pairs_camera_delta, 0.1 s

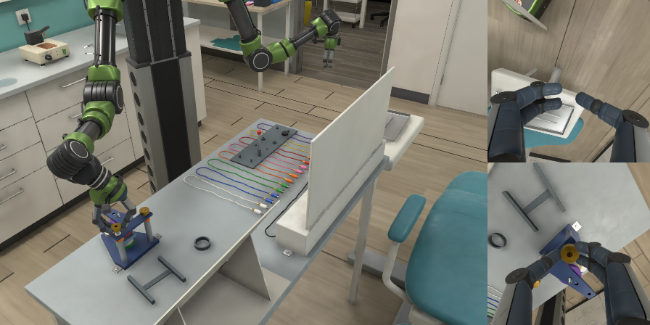R -341 168 1141, 1 84 54, -96 17 -23, 19, tips 0 -19 145, 12 17 146, -12 17 146. L 394 -445 1963, 3 84 55, 34 -52 78, 17, tips 0 18 130, 12 -17 131, -12 -16 130. Base. Camera 909, -3 -83 -55

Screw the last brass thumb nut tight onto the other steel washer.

R: position x=-1 y=-4 z=-2 grip=-15 thumb thumb_x=+0 thumb_y=+10 thumb_z=-3 index index_x=+0 index_y=-9 index_z=-3 middle middle_x=+0 middle_y=-8 middle_z=-2 | L: position x=+0 y=+0 z=+0 grip=-1 thumb thumb_x=+0 thumb_y=-1 thumb_z=+0 index index_x=+0 index_y=+0 index_z=+0 middle middle_x=+0 middle_y=+0 middle_z=+0 | base forward=+0 left=+0 turn_left=+0.0
